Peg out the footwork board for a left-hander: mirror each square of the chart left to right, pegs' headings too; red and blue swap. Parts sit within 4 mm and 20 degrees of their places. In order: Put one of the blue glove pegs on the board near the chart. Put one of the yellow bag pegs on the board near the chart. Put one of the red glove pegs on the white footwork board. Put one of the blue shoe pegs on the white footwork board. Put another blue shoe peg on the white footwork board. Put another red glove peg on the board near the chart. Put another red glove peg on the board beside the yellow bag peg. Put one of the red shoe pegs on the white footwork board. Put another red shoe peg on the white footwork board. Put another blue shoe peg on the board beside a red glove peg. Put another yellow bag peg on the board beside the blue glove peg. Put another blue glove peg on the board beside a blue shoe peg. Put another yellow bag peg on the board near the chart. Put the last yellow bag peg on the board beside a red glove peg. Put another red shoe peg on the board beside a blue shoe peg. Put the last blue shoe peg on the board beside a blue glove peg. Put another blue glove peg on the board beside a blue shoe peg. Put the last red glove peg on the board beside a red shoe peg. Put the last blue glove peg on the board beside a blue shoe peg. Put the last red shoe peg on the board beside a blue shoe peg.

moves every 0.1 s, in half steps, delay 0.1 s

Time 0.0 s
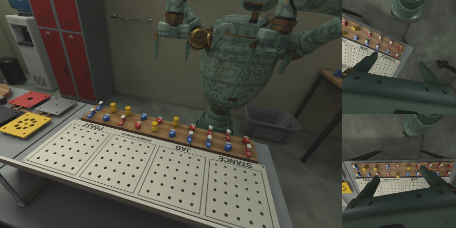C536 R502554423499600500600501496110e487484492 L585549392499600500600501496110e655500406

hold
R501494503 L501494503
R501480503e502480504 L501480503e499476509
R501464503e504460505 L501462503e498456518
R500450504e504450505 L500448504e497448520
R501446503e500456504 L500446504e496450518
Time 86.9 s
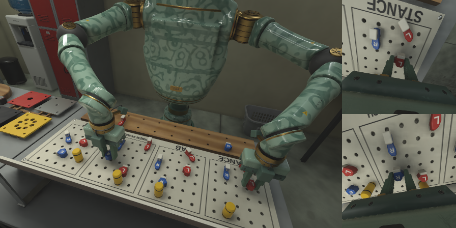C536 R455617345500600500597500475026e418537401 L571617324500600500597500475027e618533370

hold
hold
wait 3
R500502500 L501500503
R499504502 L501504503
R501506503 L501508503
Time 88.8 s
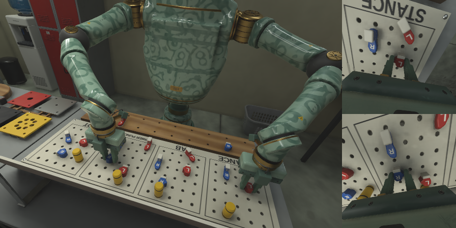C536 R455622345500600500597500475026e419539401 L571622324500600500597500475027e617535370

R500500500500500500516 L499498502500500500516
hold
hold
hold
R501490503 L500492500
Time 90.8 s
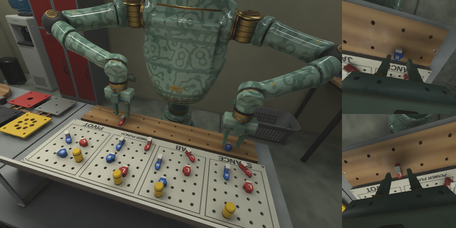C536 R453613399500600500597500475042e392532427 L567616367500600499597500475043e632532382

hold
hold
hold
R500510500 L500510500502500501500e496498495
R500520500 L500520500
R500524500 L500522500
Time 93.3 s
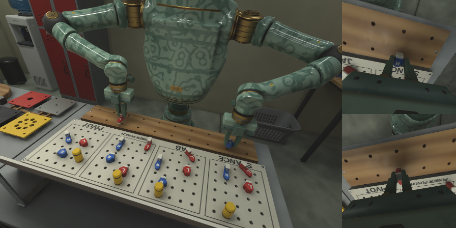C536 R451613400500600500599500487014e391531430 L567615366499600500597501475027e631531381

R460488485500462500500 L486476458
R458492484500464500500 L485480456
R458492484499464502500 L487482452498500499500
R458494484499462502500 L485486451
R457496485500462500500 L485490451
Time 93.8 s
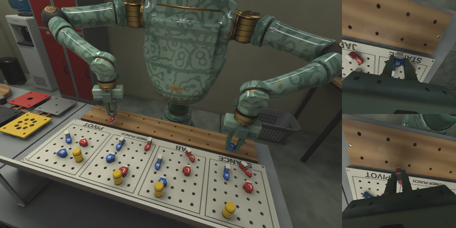C536 R442611396500600500598500518014e388529435 L564610355500600500597500475027e627529377

R457498485498462499500 L485490451
R457498483497462501500 L485492451
R458498484499464502500 L485496451
R457500485499464502500e495490511 L485498451
R457502485499462502500 L485500451
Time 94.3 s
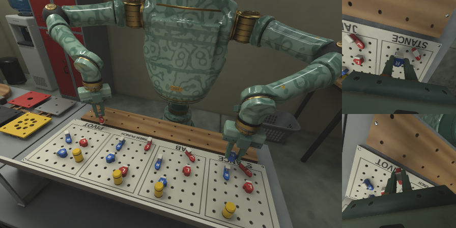C536 R429610391500600500584500555014e385527442 L559608340500600500597500475027e619528371

R458502484500462500500 L485502451
R458502484500462500500 L485506451
R458502484499462502500 L484510453
R457504485499462502500 L486514454
R459508487498462499500 L487522459
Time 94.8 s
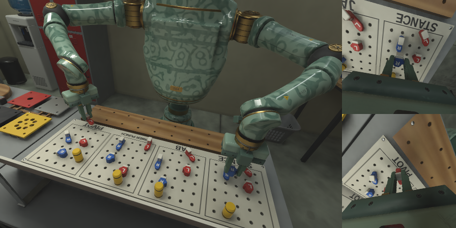C536 R419611387500600500562500578014e384527444 L556610328500600501597500475027e611530367

R463510487498464499500 L489528468
R471512489499464502500 L493528477
R481512493499462502500 L497526489e484508495
R490510496499470502500 L500518496
R496504500
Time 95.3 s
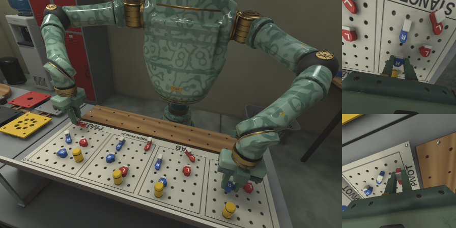C536 R409614384500600500528500596014e384529444 L553617320500600500597500475027e604535364

R500500500500496500500
hold
hold
R499500502 L500502500
R501504503 L500504500
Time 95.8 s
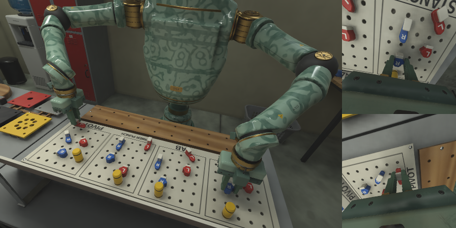C536 R409615384500600500525500597014e384529444 L553618320500600500597500475027e603535364

R501508503 L500508500
R500510500 L500508500
R500510500 L500510500
R500510500 L501510503
R502512501 L501512503
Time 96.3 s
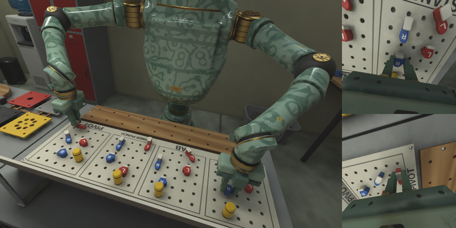C536 R409617384500600500525500597014e385530444 L553620320500600500597500475027e603536364

R500514500 L500514500
R502508501 L500508500
hold
hold
R502502501501500498528 L500500500500500500516
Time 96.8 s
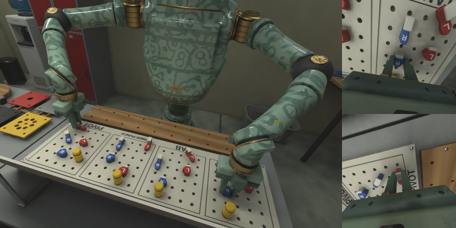C536 R409619384499600500525500597014e385531443 L553622320500600500597500475027e602537364

hold
hold
hold
R499490502 L502490501
R499476502 L502476501
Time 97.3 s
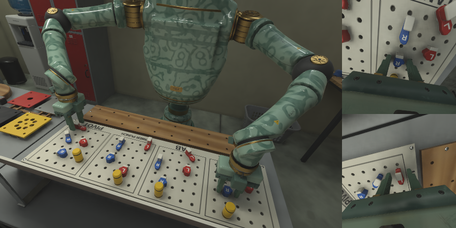C536 R409619384500600501525499597042e385531443 L553622320500600500597500475043e602537364

R503466502498506499500 L502464508
R507464504498514499500 L505458522
R513464510500524500500 L511454540
R519458514502532501500 L515448556
R526454518502536501500 L519446568
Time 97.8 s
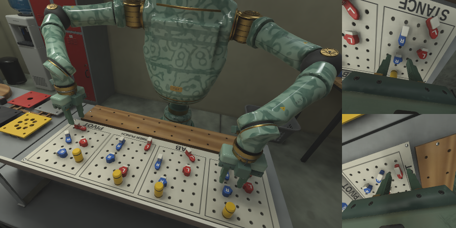C536 R411611385500600500535500594042e384528446 L554613324500600500597500475043e608532365

R530452521500538500500 L521448574
R530454521501538498500 L521450576
R530456523501536498500 L520452578
R531460522503536499500e498480508 L518458577
R530464521503534499500e499478502 L521464574
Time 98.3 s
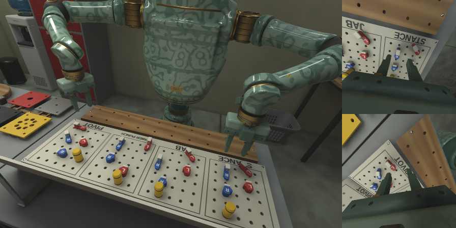C536 R418599390500600499565500576042e383523450 L559599344500600499597500475043e623524373

R526474518502528501500 L517476564
R521486515500522500500 L514492551
R514494508501514498500 L507498530
R507500504 L503502514
hold
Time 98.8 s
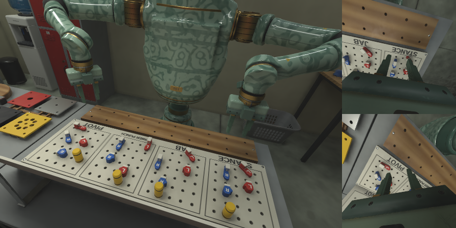C536 R424593394500600500581500559042e382520450 L563593358500600499597500475043e630521379

R500500500500500500500
hold
L499498502
hold
hold
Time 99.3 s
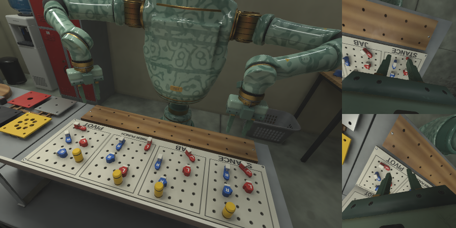C536 R425593394500600500581500558042e382520450 L563594359500600500597500475043e630521379

hold
hold
hold
hold
hold
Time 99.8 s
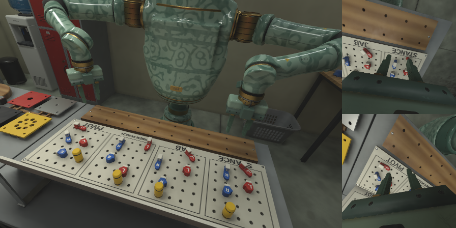C536 R425593394500600500581500558042e382520450 L563594359500600500597500475043e630521379

done
